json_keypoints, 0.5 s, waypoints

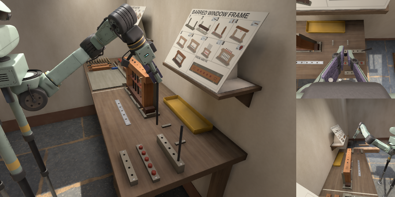R 722 -282 364, 50 -1 -87, -2 -100 -1, 9. Base. Camera 444 -871 622, 33 81 -48, 93 -38 0
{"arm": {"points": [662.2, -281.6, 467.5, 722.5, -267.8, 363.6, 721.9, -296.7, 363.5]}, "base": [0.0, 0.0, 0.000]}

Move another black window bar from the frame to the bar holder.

{"arm": {"points": [680.0, -368.9, 396.8, 740.9, -360.5, 293.3, 740.3, -380.8, 293.3]}, "base": [0.0, -0.1, 0.000]}
